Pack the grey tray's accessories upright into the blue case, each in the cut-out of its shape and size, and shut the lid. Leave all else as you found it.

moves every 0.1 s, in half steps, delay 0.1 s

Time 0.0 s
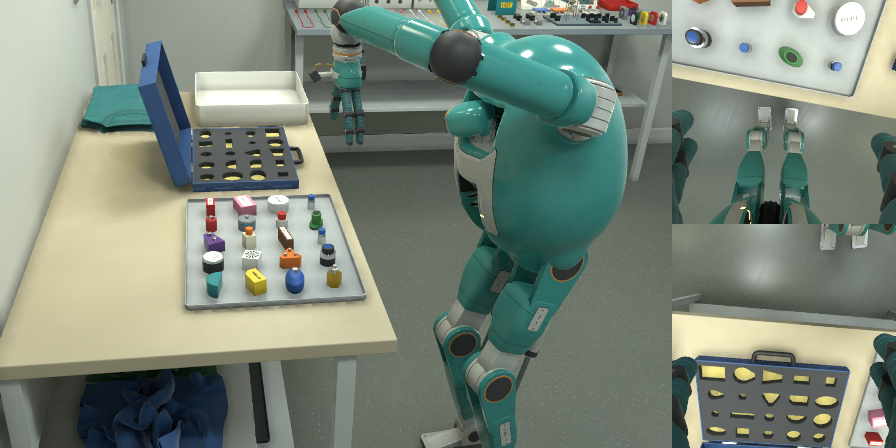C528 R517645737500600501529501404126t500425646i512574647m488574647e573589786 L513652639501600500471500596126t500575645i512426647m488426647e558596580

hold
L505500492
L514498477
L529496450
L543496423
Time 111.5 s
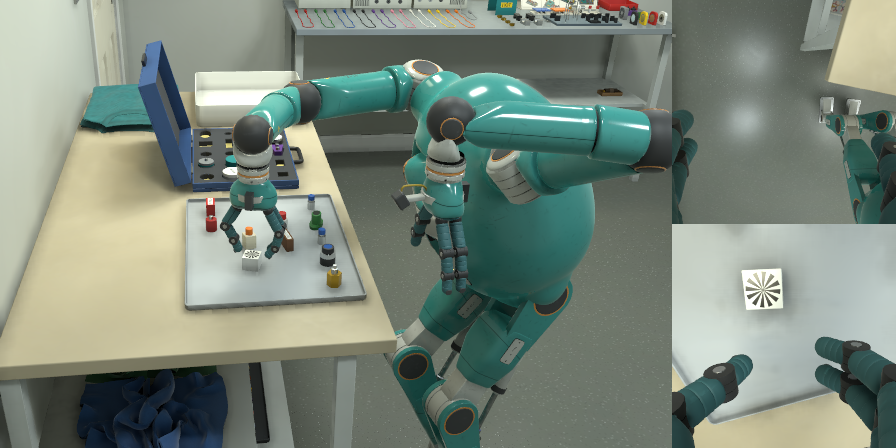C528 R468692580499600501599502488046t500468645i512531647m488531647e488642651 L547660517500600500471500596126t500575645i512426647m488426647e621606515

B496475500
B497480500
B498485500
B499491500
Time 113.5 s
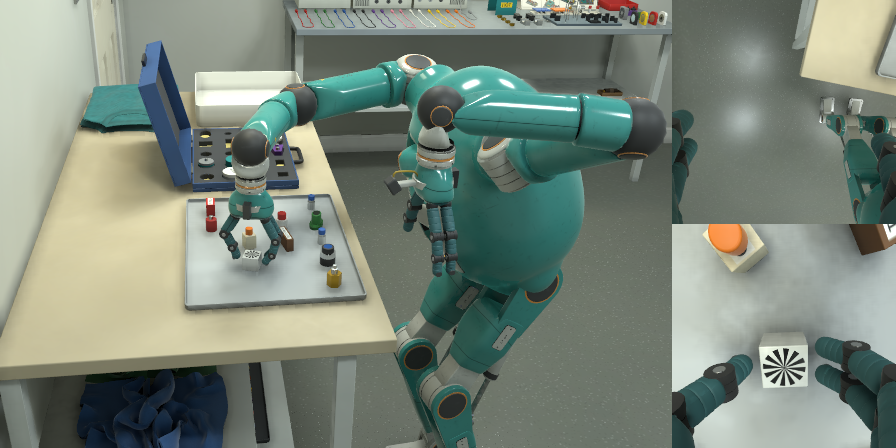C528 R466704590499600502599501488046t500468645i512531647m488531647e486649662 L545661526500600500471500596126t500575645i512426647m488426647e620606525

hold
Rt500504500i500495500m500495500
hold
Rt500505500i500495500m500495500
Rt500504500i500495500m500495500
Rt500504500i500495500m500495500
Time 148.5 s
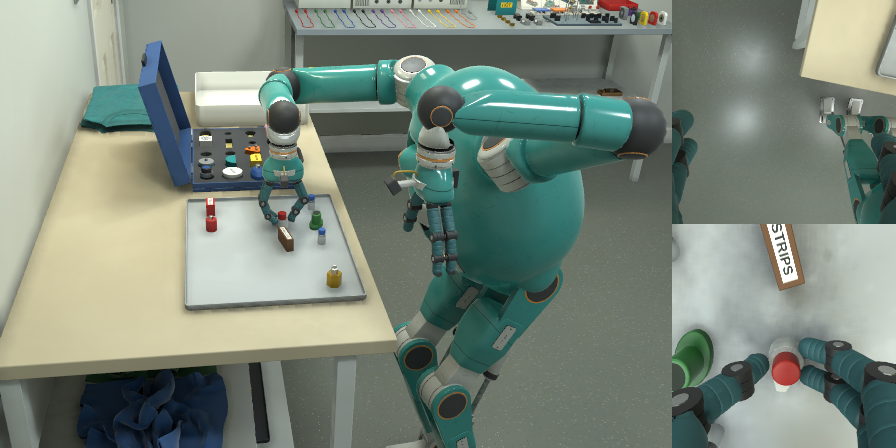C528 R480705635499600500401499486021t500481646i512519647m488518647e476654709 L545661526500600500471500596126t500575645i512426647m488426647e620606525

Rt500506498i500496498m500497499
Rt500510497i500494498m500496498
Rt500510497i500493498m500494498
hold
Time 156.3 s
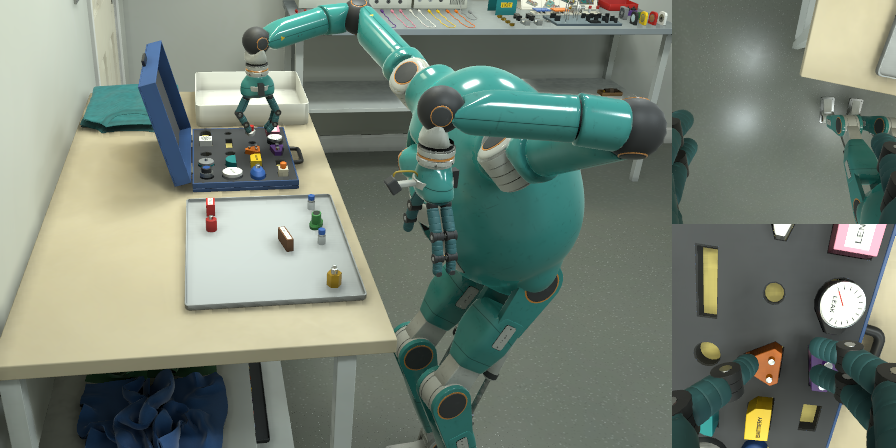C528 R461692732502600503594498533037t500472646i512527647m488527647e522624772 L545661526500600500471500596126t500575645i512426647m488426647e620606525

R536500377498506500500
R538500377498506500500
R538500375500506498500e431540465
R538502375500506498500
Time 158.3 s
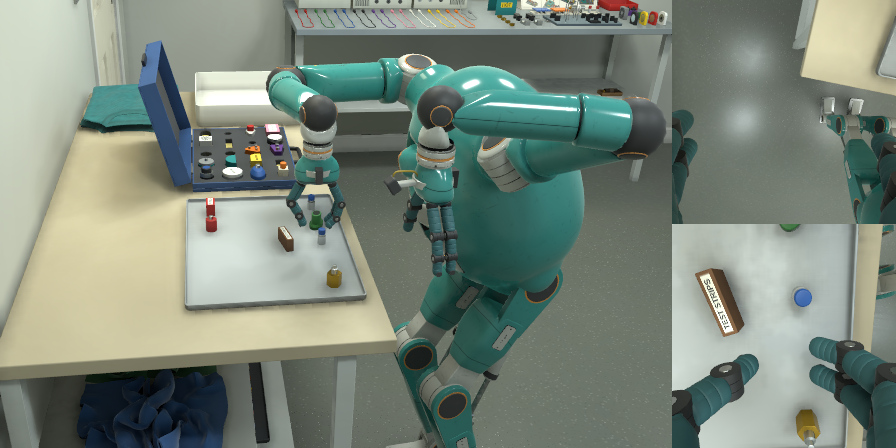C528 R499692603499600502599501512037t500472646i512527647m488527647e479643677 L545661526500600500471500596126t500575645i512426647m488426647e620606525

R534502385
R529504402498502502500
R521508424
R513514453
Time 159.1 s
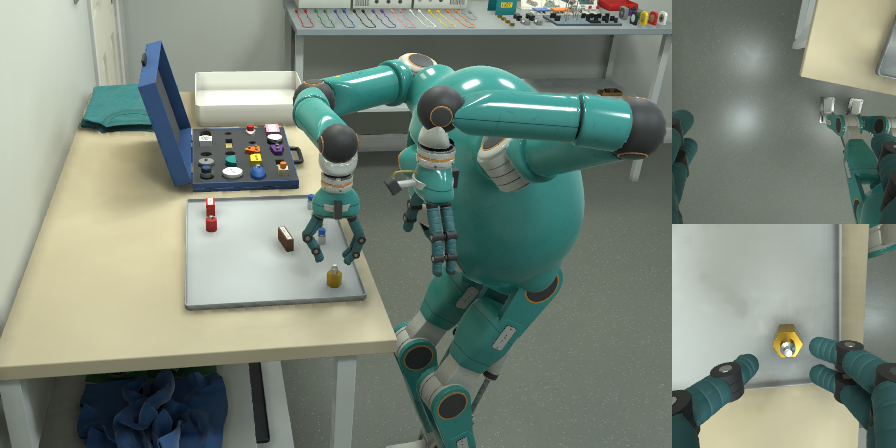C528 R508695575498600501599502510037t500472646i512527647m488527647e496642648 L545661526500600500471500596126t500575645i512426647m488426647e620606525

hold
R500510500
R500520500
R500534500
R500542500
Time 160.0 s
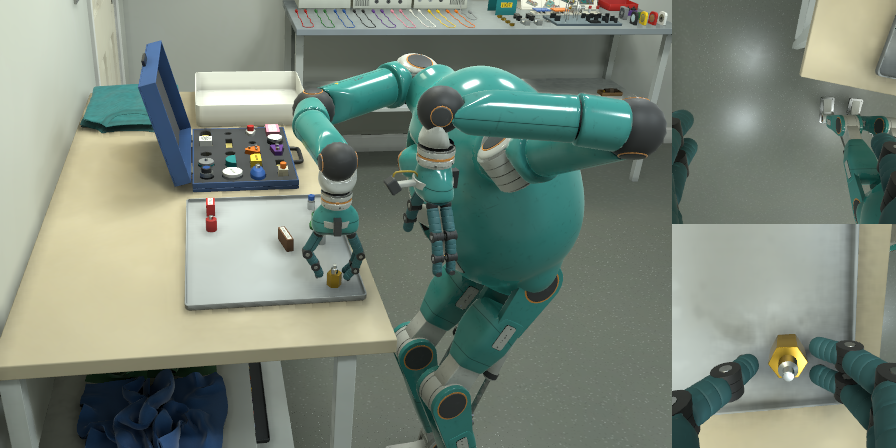C528 R508704575498600501599502510037t500472646i512527647m488527647e496647648 L545661526500600500471500596126t500575645i512426647m488426647e620606525

hold
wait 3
R498500502
hold
hold
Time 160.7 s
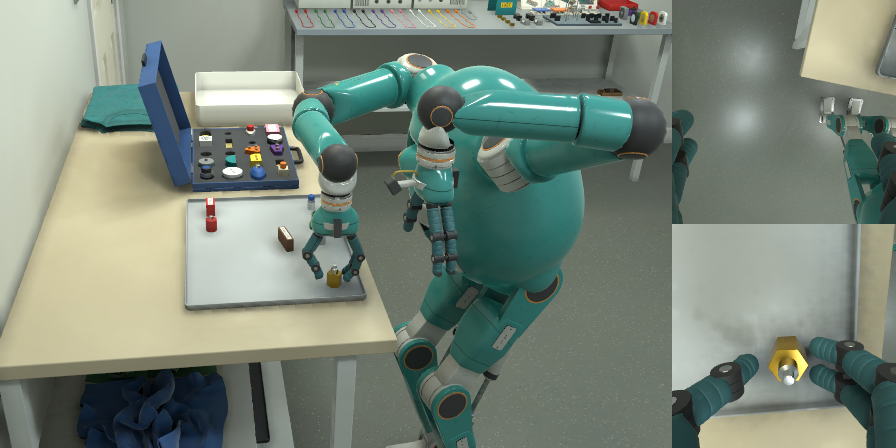C528 R508705575498600501599502510037t500472646i512527647m488527647e496647648 L545661526500600500471500596126t500575645i512426647m488426647e620606525

hold
Rt500505500i500495500m500495500
hold
Rt500505500i500494500m500495500
Rt500505500i500494500m500495500
Rt500505500i500494500m500495500
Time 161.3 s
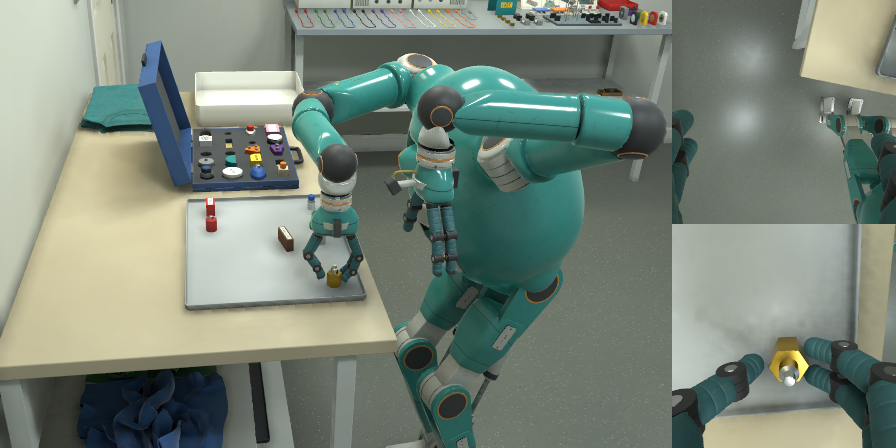C528 R508705575498600501599502510027t500477646i512521647m488522647e496647648 L545661526500600500471500596126t500575645i512426647m488426647e620606525

Rt500505500i500494500m500495500
Rt500501500i500499500m500498500
Rt500504498i500497498m500497499
Rt500509496i500494497m500494497
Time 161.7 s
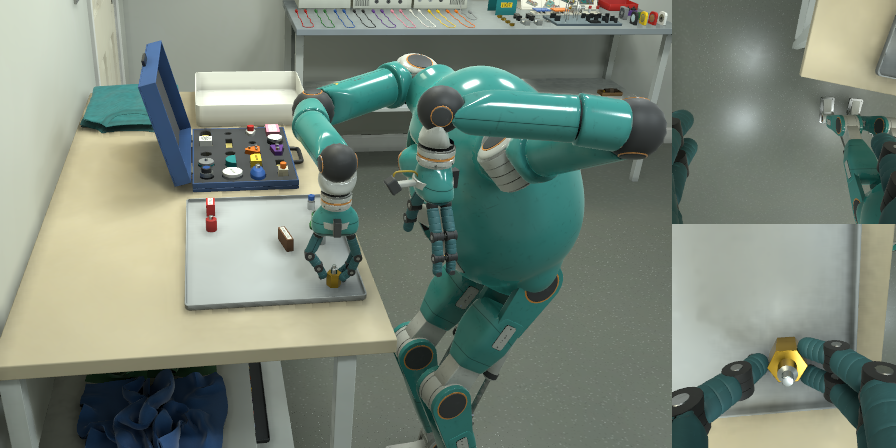C528 R508704575498600501599502510022t500480646i512518647m488519647e496647648 L545661526500600500471500596126t500575645i512426647m488426647e620606525

Rt500512496i500491497m500492497
Rt500511496
hold
hold
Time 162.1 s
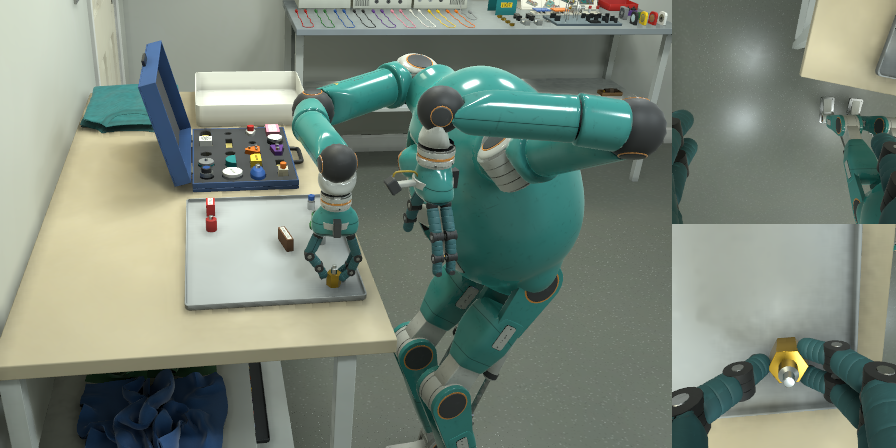C528 R508705575498600501599502510019t500481645i512518647m488519646e496647648 L545661526500600500471500596126t500575645i512426647m488426647e620606525

R500482500
R498464504
R489442521
R477430542500502498500
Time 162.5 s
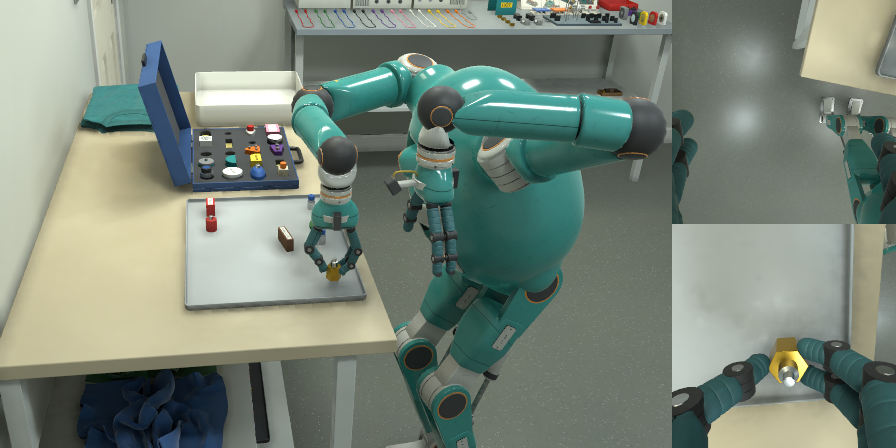C528 R507698577498600501599502510019t500481645i512518647m488519646e494643650 L545661526500600500471500596126t500575645i512426647m488426647e620606525

R461436569500504498500
R448452592500506500500
R443470604500510500500
R441482608500510498500
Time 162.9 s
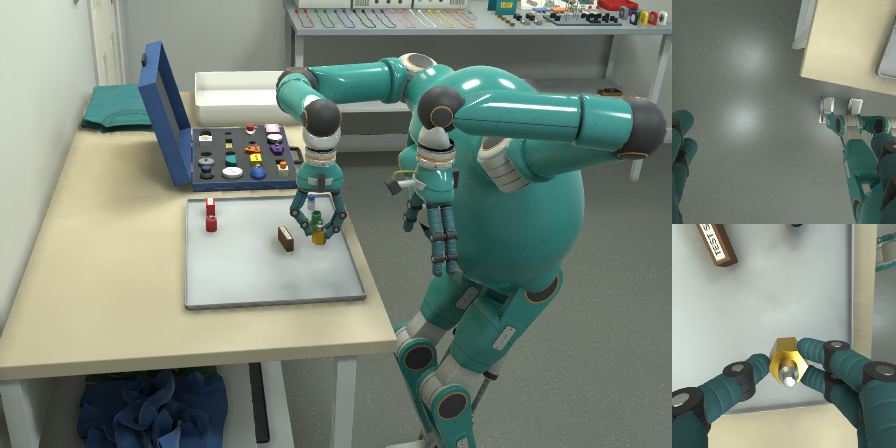C528 R498687592498600500600502506019t500481645i512518647m488519646e486639662 L545661526500600500471500596126t500575645i512426647m488426647e620606525

R439494610502510498500
R439498610502512498500
R439500610502512498500
R439500608502510500500
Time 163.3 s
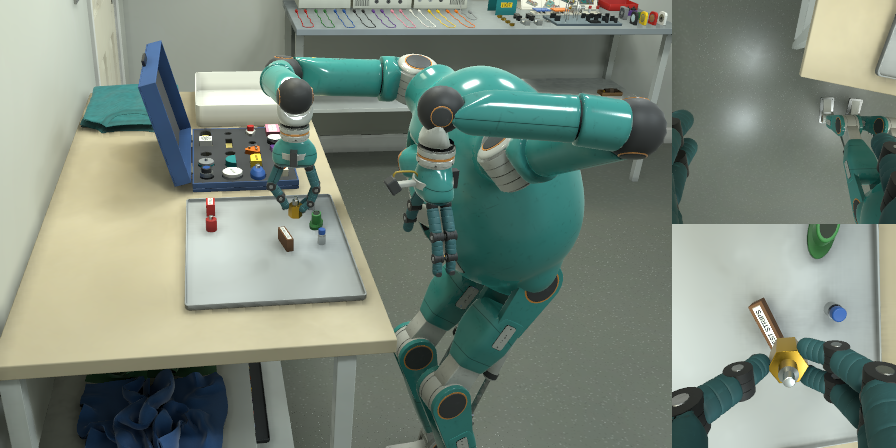C528 R485686616500600500600500498019t500481645i512518647m488519646e477639686 L545661526500600500471500596126t500575645i512426647m488426647e620606525

R439500608500510500500
R439500608500512500500
R439500610502512500500
R439500608502510500500
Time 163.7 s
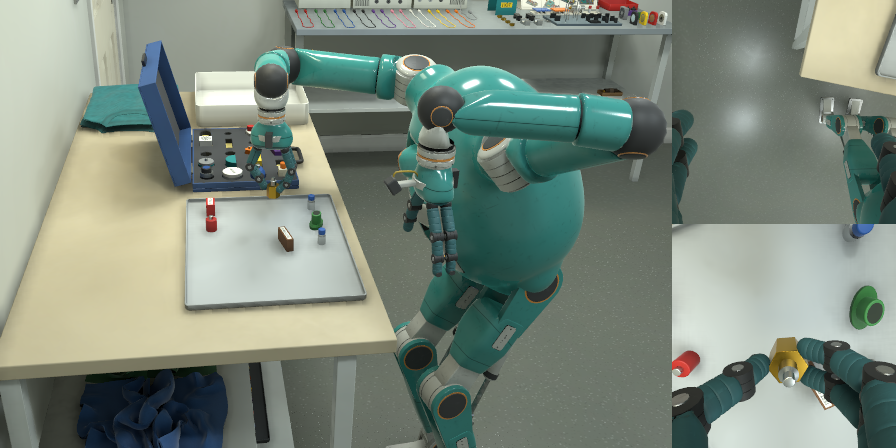C528 R472686639500600500599500490019t500481645i512518647m488519646e476640710 L545661526500600500471500596126t500575645i512426647m488426647e620606525

R439500608500510500500
R439500608500512500500
R439500610502512500500
R439500608502510500500
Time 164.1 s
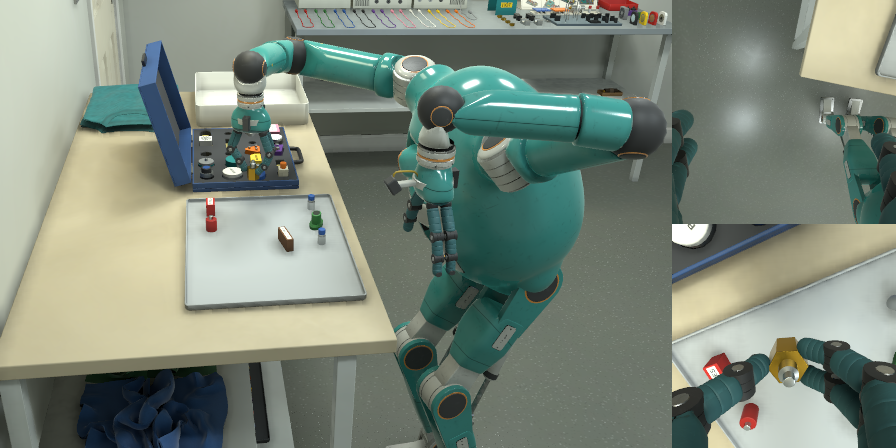C528 R458686666501600500598499481019t500481645i512518647m488519646e483639735 L545661526500600500471500596126t500575645i512426647m488426647e620606525

R439498608500510500500
R439500608500512500500
R439500610502512500500
R439500608502510500500
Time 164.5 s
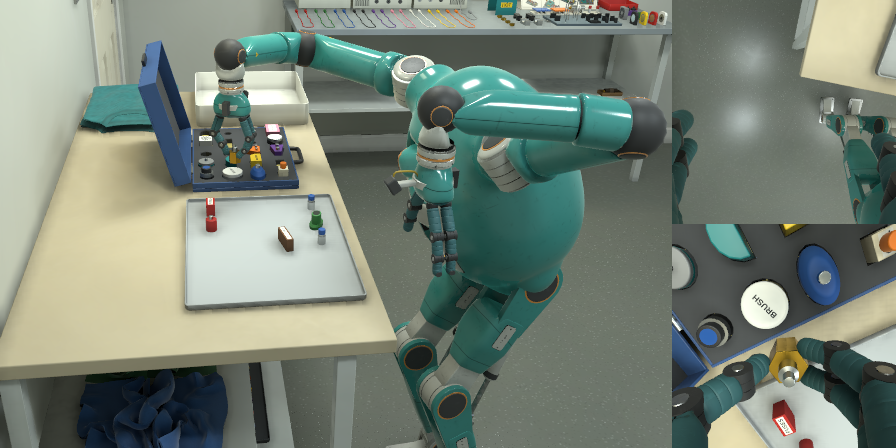C528 R446686686501600500596499473019t500481645i512517647m488519646e488638745 L545661526500600500471500596126t500575645i512426647m488426647e620606525

R439500608500510500500
R439502608500510500500
R441510608502510500500
R445520602502508502500
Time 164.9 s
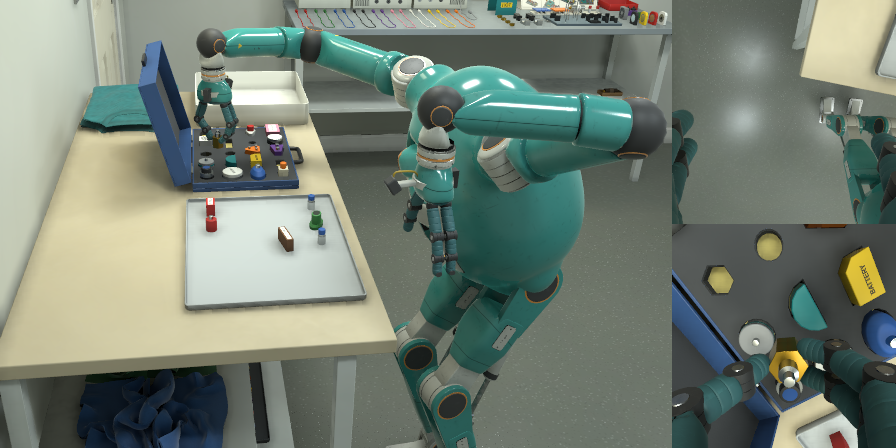C528 R432687713503600500594497466019t500481645i512517647m488519646e493638752 L545661526500600500471500596126t500575645i512426647m488426647e620606525

R453532583
R466540560500502502500
R482540533
R493532513
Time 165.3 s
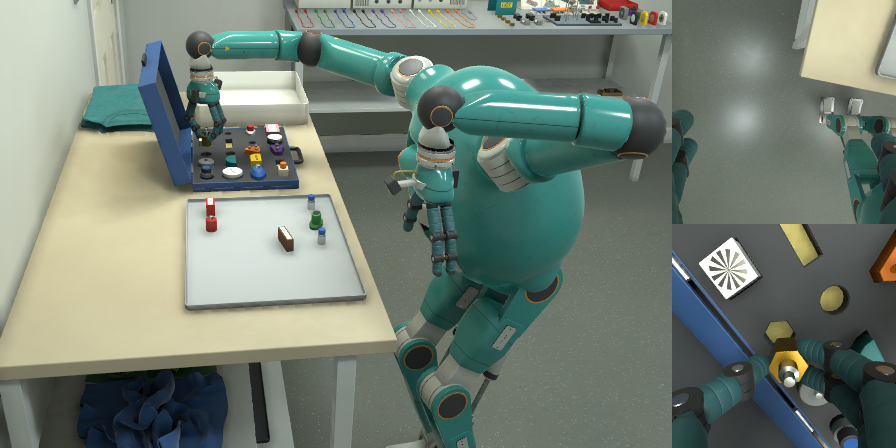C528 R424694726502600500593498463019t500481645i512517647m488519646e493640752 L545661526500600500471500596126t500575645i512426647m488426647e620606525

R498518502
hold
hold
hold
R500502500502500500500
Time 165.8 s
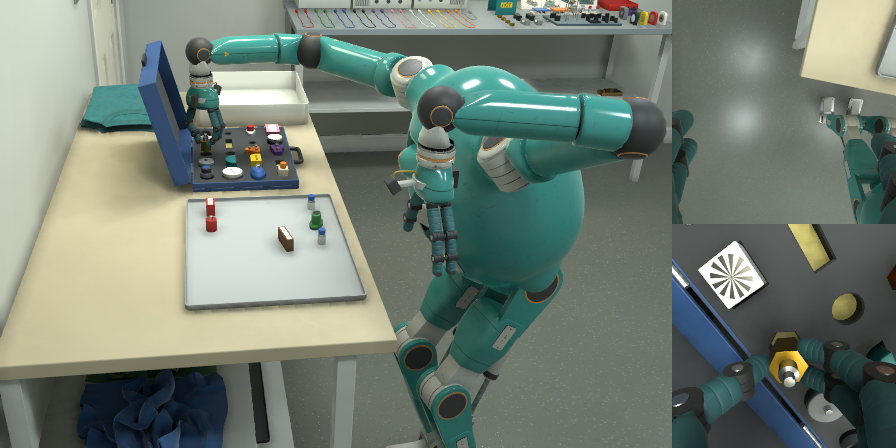C528 R424697727502600500593498463019t500481645i512517647m488519646e493642752 L545661526500600500471500596126t500575645i512426647m488426647e620606525

R498506498
R498508498502500498500
R500508500
R500508500
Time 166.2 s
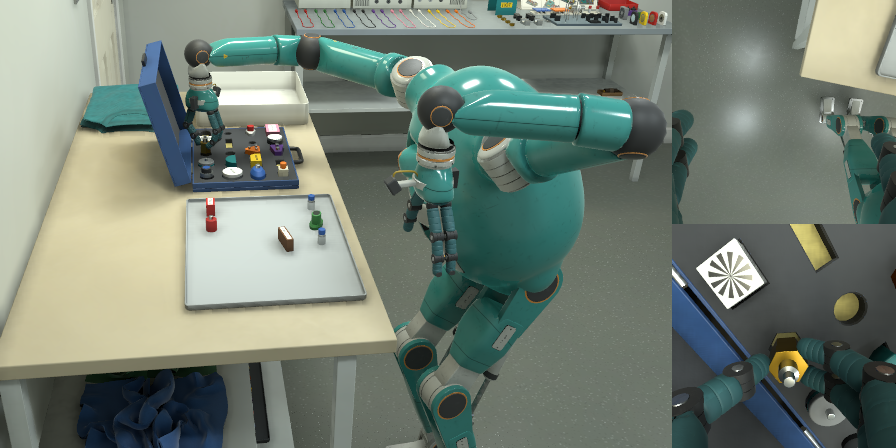C528 R423698727503600501593498463019t500481645i512517647m488519646e492642751 L545661526500600500471500596126t500575645i512426647m488426647e620606525

R500510500
R500510500
R500510500
R500510500
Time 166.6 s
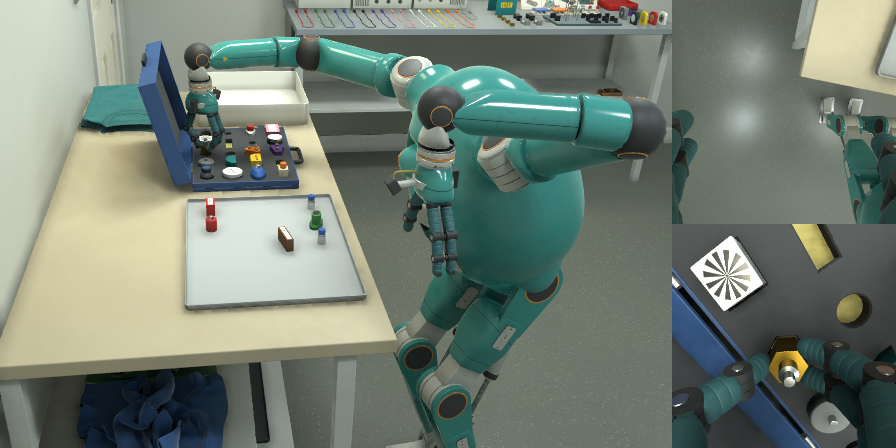C528 R423700727503600501593498463019t500481645i512517647m488519646e492643751 L545661526500600500471500596126t500575645i512426647m488426647e620606525

R500510500
R500510500
R502510500
hold
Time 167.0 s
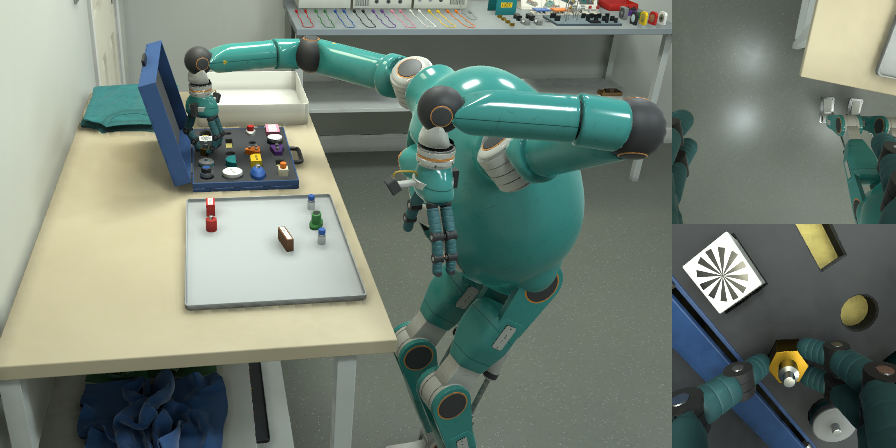C528 R424703727503600502593498463019t500481645i512517647m488519646e492644751 L545661526500600500471500596126t500575645i512426647m488426647e620606525

hold
Rt500507498i500494498m500494498
Rt500502499i500498499m500498499
Rt500499500i500501500m500501500
Rt500498500i500502500m500502500
Rt500497500i500503500m500503500
Rt500496500i500504500m500504500
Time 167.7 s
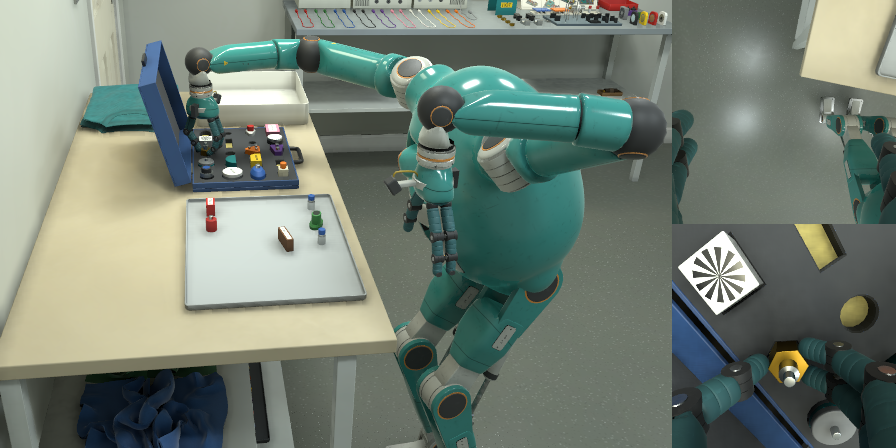C528 R424703727503600501593498463023t500480645i512520647m488521647e492644752 L545661526500600500471500596126t500575645i512426647m488426647e620606525

Rt500496500m500503500
hold
R498498500t500498500
R498484500
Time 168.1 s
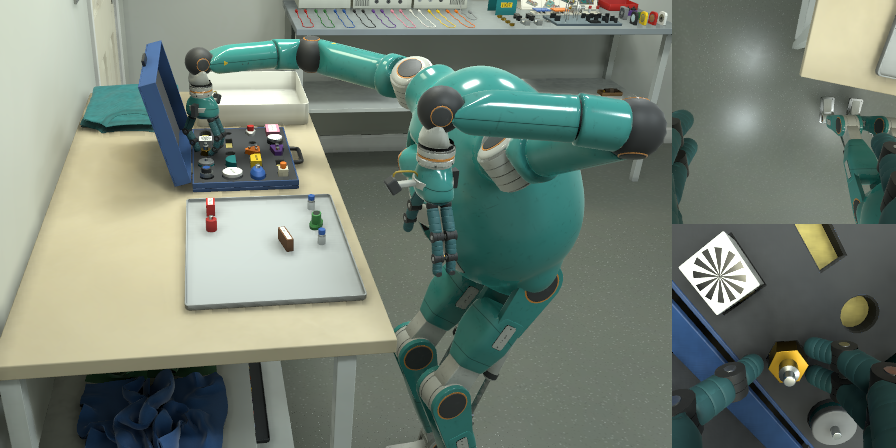C528 R424703727503600501593498463031t500476645i512523647m488524647e492644751 L545661526500600500471500596126t500575645i512426647m488426647e620606525

R502468496i500501500
R514454473e506474504
R528448446500496500500
R545462417500490500500
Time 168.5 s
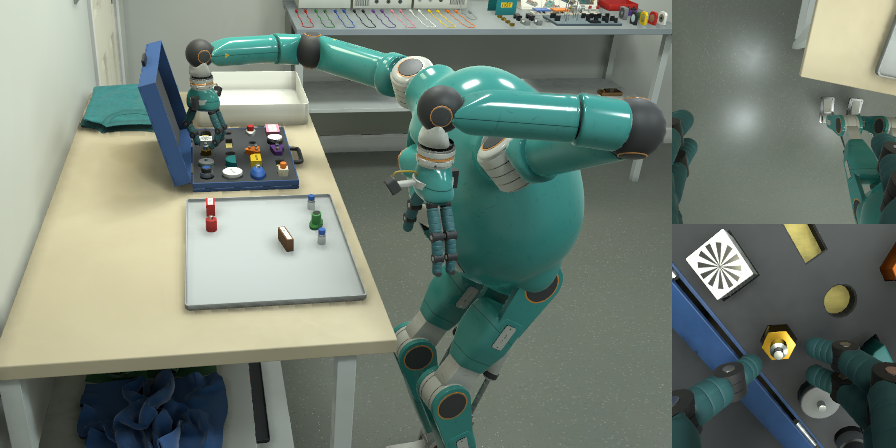C528 R426694721502600501593498464032t500475645i512524647m488524647e493640752 L545661526500600500471500596126t500575645i512426647m488426647e620606525

R555482396500484500500
R559496388500478500500
R559498388498474498500
R558500386498474498500
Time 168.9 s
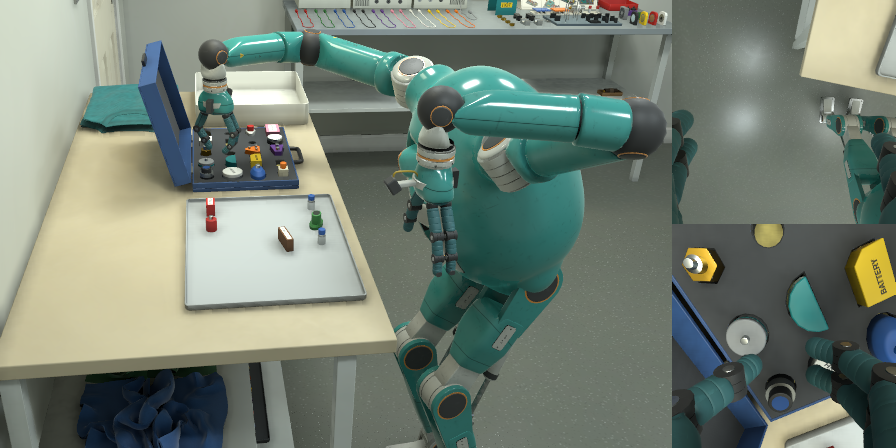C528 R439692698502600502598499479032t500475645i512524647m488524647e491640749 L545661526500600500471500596126t500575645i512426647m488426647e620606525

R559500388498476500500
R559500388498476500500
R558500386498474500500
R558500386500474500500e465506432
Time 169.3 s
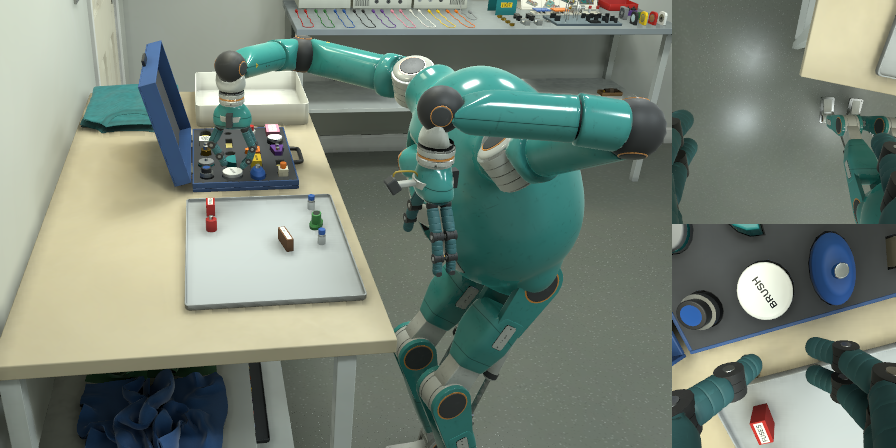C528 R451692674500600501600500498032t500475645i512524647m488524647e485642739 L545661526500600500471500596126t500575645i512426647m488426647e620606525

R561500388500474500500e467504424
R559500388500476500500e468506416
R559500388498476500500
R559500388498474500500
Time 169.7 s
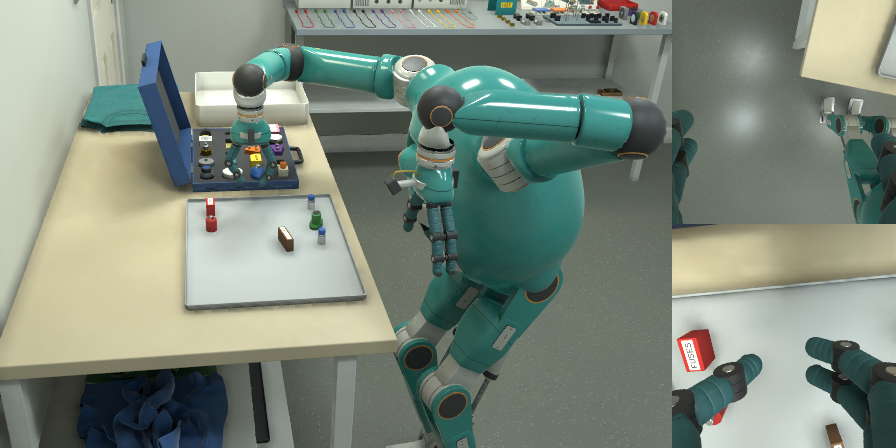C528 R462692652500600502599500514032t500475645i512524647m488524647e479643726 L545661526500600500471500596126t500575645i512426647m488426647e620606525

R559498388498474500500
R559500390500478500500
R557500394500480500500
R548502407500486500500
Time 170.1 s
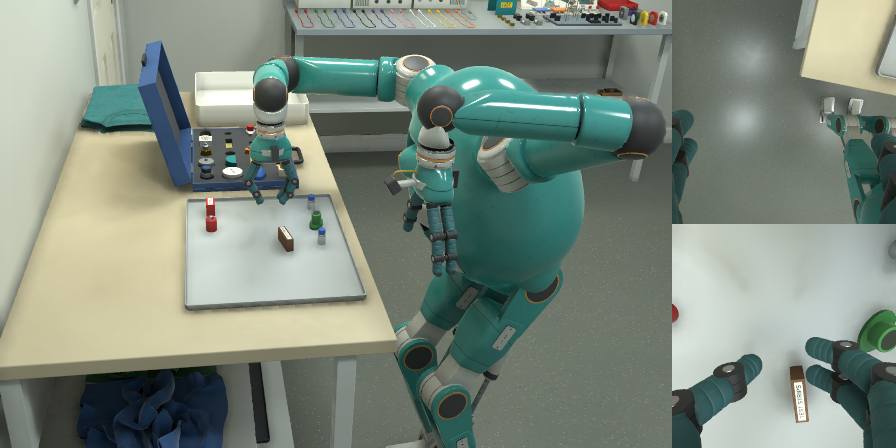C528 R476691626499600502594500533032t500475645i512524647m488524647e476644699 L545661526500600500471500596126t500575645i512426647m488426647e620607525

R539506425498492500500
R525514452
R512518477
R504514494
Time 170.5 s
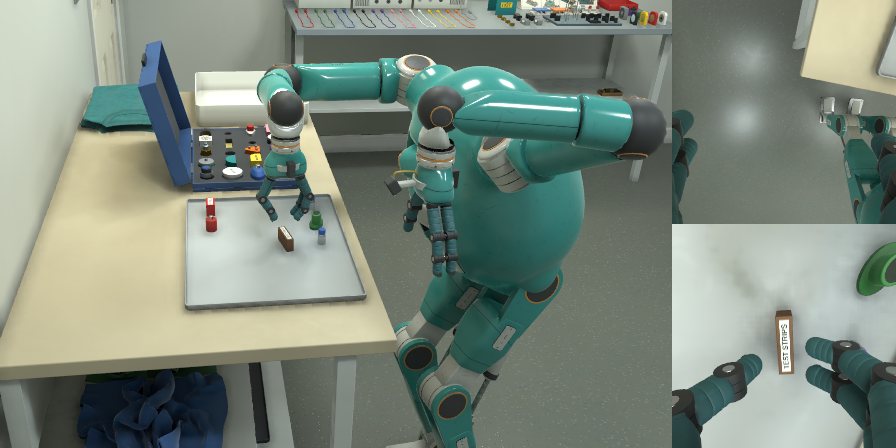C528 R482694614499600501593501537032t500475645i512524647m488524647e477646688 L545661526500600500471500596126t500575645i512426647m488426647e620607525

hold
R500500500
hold
R500502500
R500510500
R500520500
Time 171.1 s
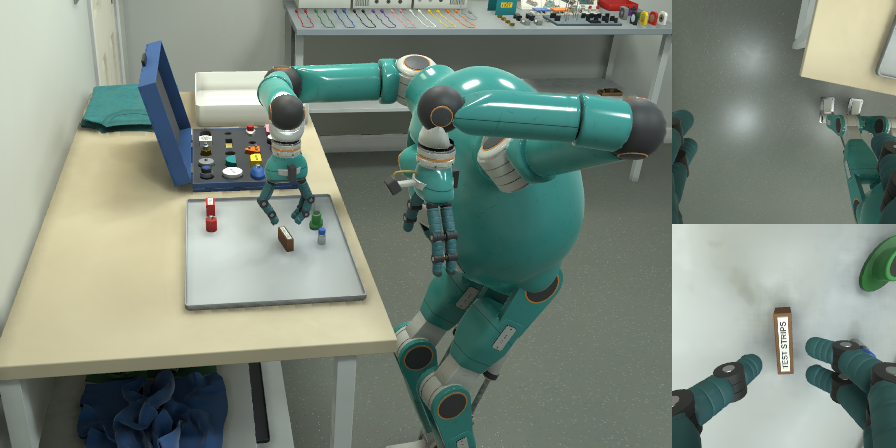C528 R482695614499600501593501536032t500475645i512524647m488524647e477646688 L545661526500600500471500596126t500575645i512426647m488426647e620606525

R500532500
R502540500
R502536500
R500522498
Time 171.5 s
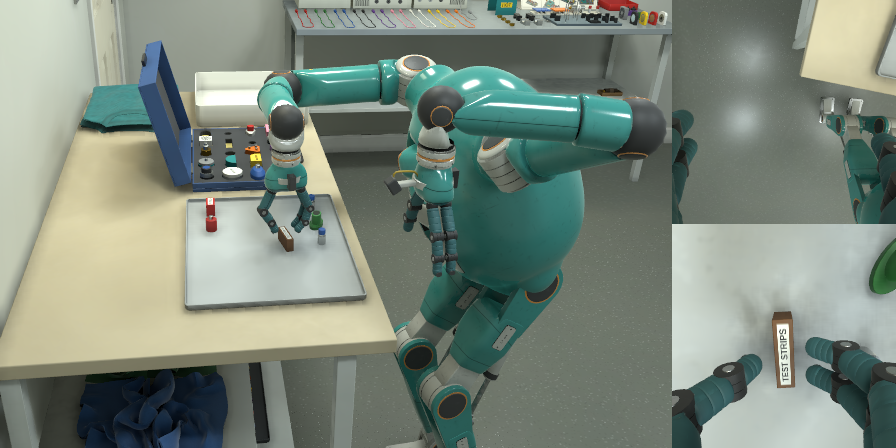C528 R483701614499600501593501536032t500475645i512524647m488524647e477650688 L545661526500600500471500596126t500575645i512426647m488426647e620607525

R500510500
R500504500
hold
hold
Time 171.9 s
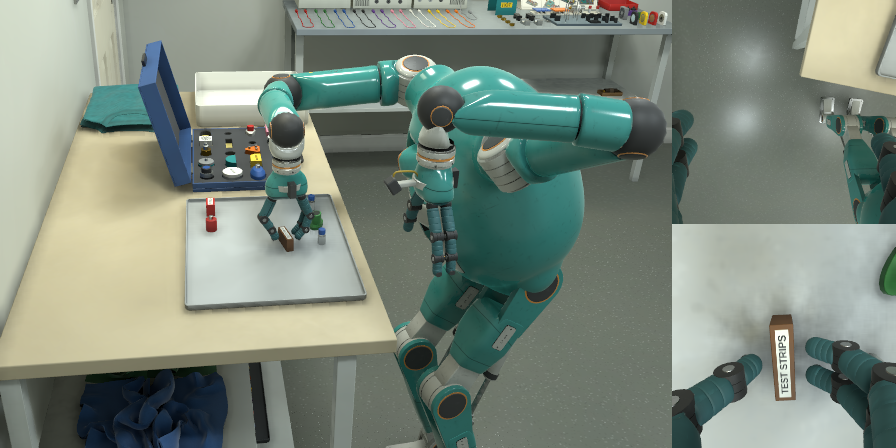C528 R483704614499600501593501537032t500475645i512524647m488524647e477651688 L545661526500600500471500596126t500575645i512426647m488426647e620606525

Rt500504500i500494500m500495500
hold
Rt500504500i500494500m500495500
Rt500504500i500494499m500495500
Rt500504500i500494500m500495500
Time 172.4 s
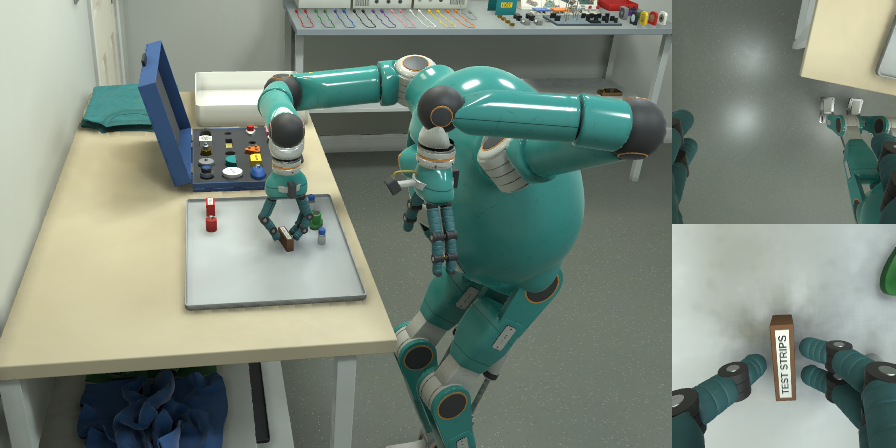C528 R483704614499600501593501537022t500479645i512518647m488519647e477651688 L545661526500600500471500596126t500575645i512426647m488426647e620606525

Rt500504500i500495500m500495500
Rt500504500i500495500m500495500
Rt500504500i500494500m500495500
Rt500501500i500499500m500499500
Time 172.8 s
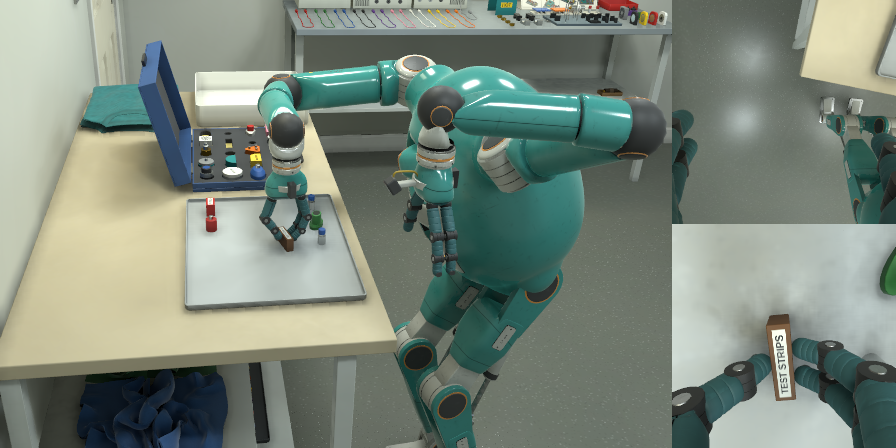C528 R483704614499600501593501537013t500483646i512513648m488514647e477651688 L545661526500600500471500596126t500575645i512426647m488426647e620606525

Rt500503498i500497498m500497498
Rt500507497i500495497m500495497
Rt500509497i500493497m500494498
hold
hold
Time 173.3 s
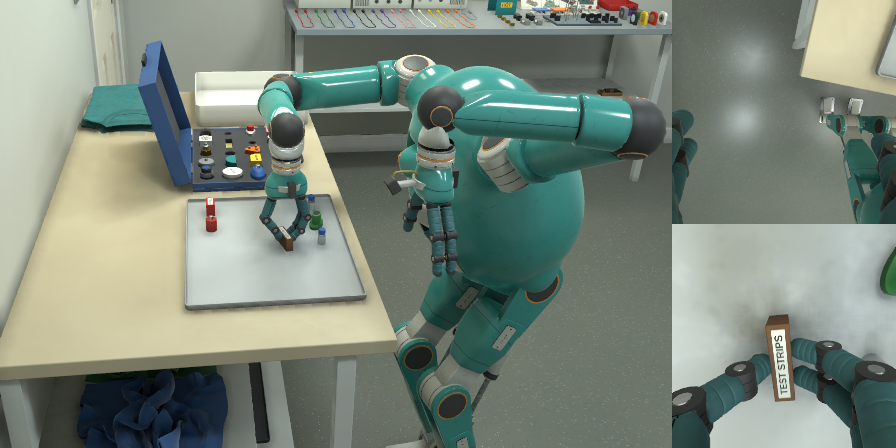C528 R483704614499600501593501537012t500484645i512512646m488513646e477651688 L545661526500600500471500596126t500575645i512426647m488426647e620607525

Rm500494498
hold
hold
R500482500
R498464506
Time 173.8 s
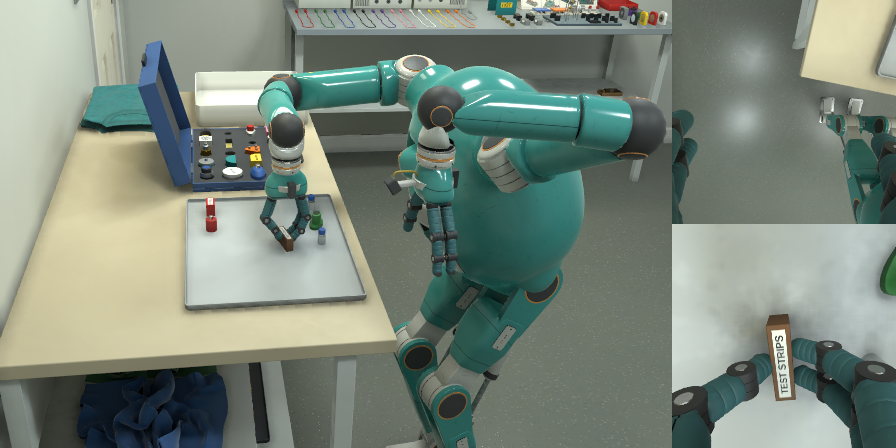C528 R483704614499600501593501537012t500484645i512512647m488513647e477651688 L545661526500600500471500596126t500575645i512426647m488426647e620607525

R492442527
R483430551502502500500
R471436582500504500500
R463454605500506500500
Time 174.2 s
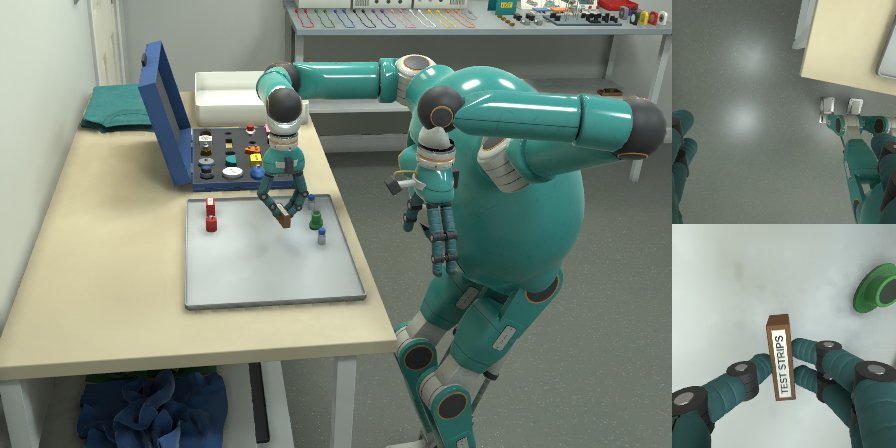C528 R479690624499600501594501535011t500484645i512512647m488513647e476644698 L545661526500600500471500596126t500575645i512426647m488426647e620606525

R458472619500506500500
R458486623500506498500
R460494623502508498500
R458498623502508500500
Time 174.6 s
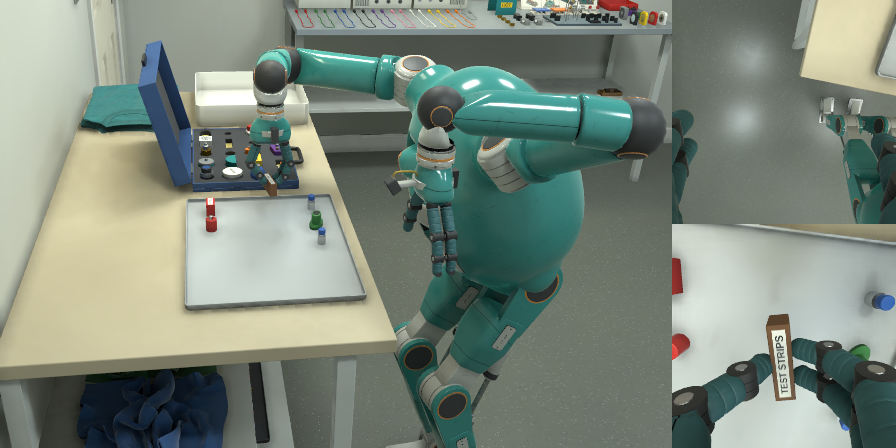C528 R470686650499600501595500530011t500484645i512512647m488513647e478642723 L545661526500600500471500596126t500575645i512426647m488426647e620606525

R458500623500506500500
R458500623500506500500e549482601
R458500623500508500500e554478593
R458500623500508498500e558480584
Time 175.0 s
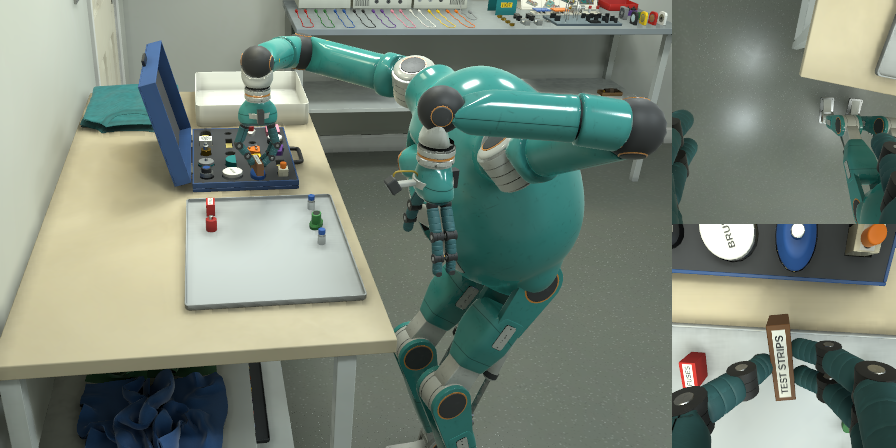C528 R462686674500600500597500526011t500484645i512512647m488513647e486640741 L545660526500600500471500596126t500575645i512426647m488426647e620606525

R458500623502508498500e557480572
R456500623502508500500
R458502623500508500500
R458498623500508500500
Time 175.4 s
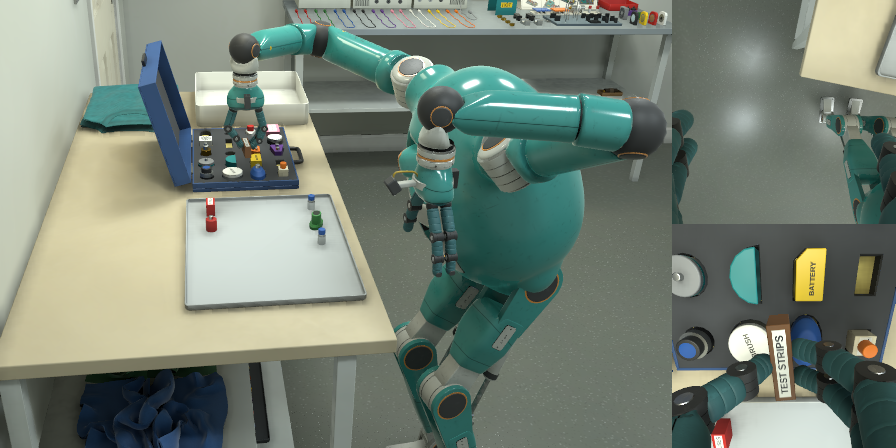C528 R452686704501600500598499519011t500484645i512512647m488513647e501634760 L545661526500600500471500596126t500575645i512426647m488426647e620606525

R458500625502508502500
R458502623502506502500
R458508621500506500500
R460516615500506500500
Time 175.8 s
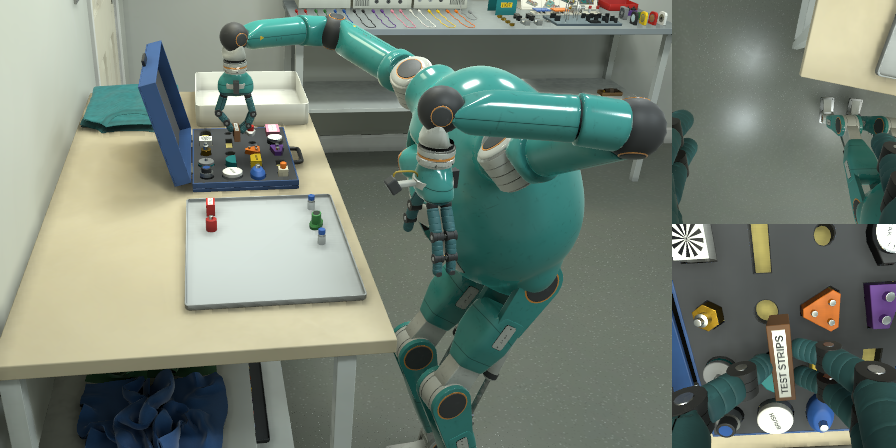C528 R444686727501600500599499515011t500484645i512512647m488513647e507632765 L545661526500600500471500596126t500575645i512426647m488426647e620606525

R466532596
R477542572502502502500
R487542541
R493532517
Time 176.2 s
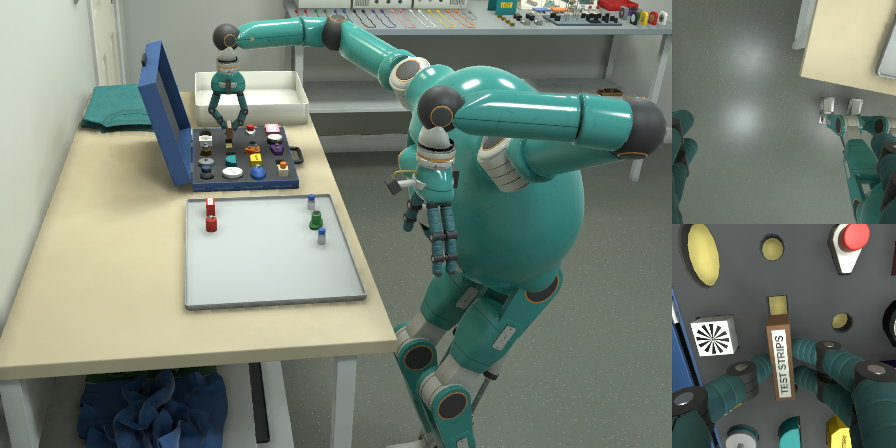C528 R438694746501600500599499512011t500484645i512512647m488513647e509634767 L545661526500600500471500596126t500575645i512426647m488426647e620606525

R498518504
hold
hold
hold
R500502500
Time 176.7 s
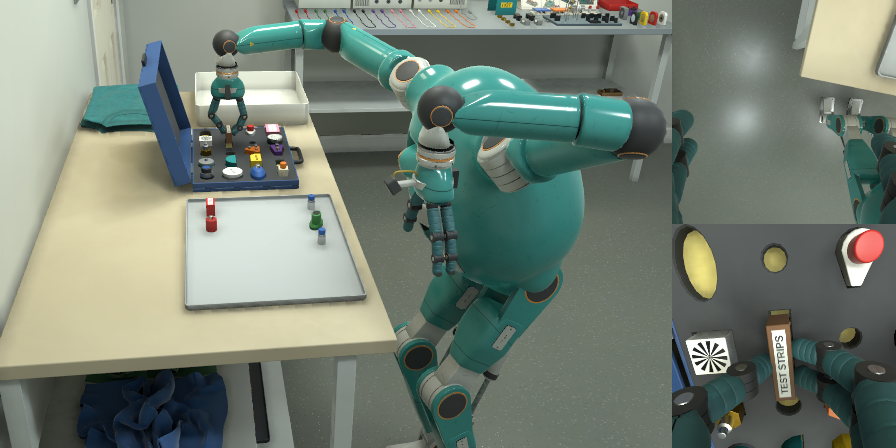C528 R438696747501600500599499512011t500484645i512512647m488513647e509634767 L545661526500600500471500596126t500575645i512426647m488426647e620606525

R500506500
R500508498
R500510498
R500510500
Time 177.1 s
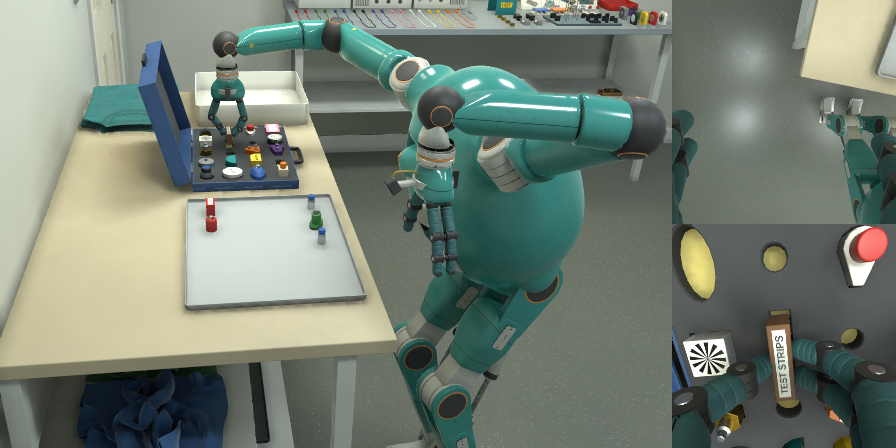C528 R438698747501600500599499512011t500484645i512512647m488513647e509635767 L545661526500600500471500596126t500575645i512426647m488426647e620606525

R500510500498502502500
R500510500
R500510500500500500500
R500510500
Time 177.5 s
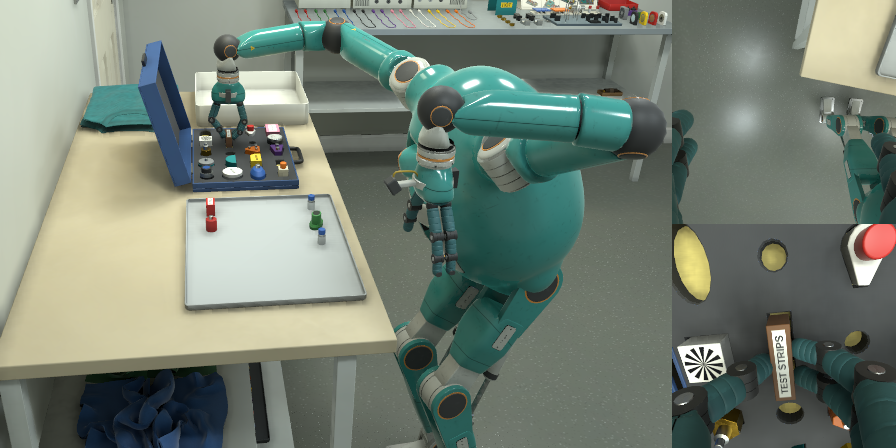C528 R438700747500600500599500511011t500484645i512512647m488513647e509635767 L545661526500600500471500596126t500575645i512426647m488426647e620606525

R500510500
R500510500
R500510500
R500508500
